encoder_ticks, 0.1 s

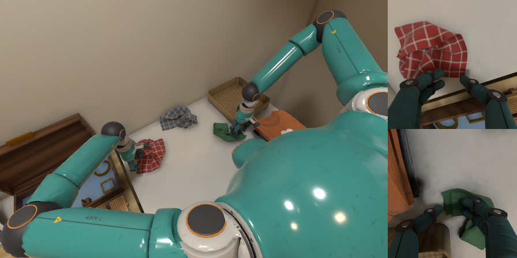R joints 105 60 -117 123 83 -47 -8, 357 -169 829, -1 7 -100, 0 100 7, 35, tips 0 -26 145, 12 26 147, -12 26 147. L joints 74 75 -75 104 -94 69 -161, 467 308 862, 7 -4 -100, -89 45 -8, 28, tips 0 23 145, 12 -22 147, -12 -22 147. Torso joints 474. Base. Camera 1 254 1545, 55 -27 -79, -53 -85 -8
3245,2729,711,3444,2995,1515,1957,35,0,-26,145,12,26,147,-12,26,147,2895,2906,1195,3226,979,2838,214,28,0,23,145,12,-22,147,-12,-22,147,474,0,0,2048

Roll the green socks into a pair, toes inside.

3228,2725,708,3436,2976,1526,1961,35,0,-27,145,12,26,147,-12,26,147,2895,2906,1195,3226,979,2838,214,28,0,23,145,12,-22,146,-12,-22,147,474,0,0,2048
